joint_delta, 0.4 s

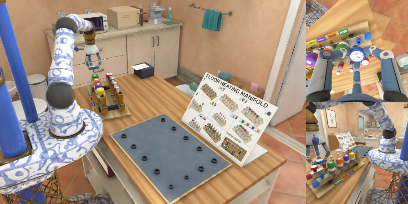R joints -62 45 -10 66 8 71 22, 372 484 178, -2 0 -100, 87 50 -1, 36, tips 0 -26 146, 22 13 146, -24 13 146. Torso joints 592. Base. Camera -97 -944 801, 47 71 -52, 84 -54 1

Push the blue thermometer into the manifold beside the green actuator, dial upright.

R500532506507503455502485t500513495i487492494m516489493 B500500500
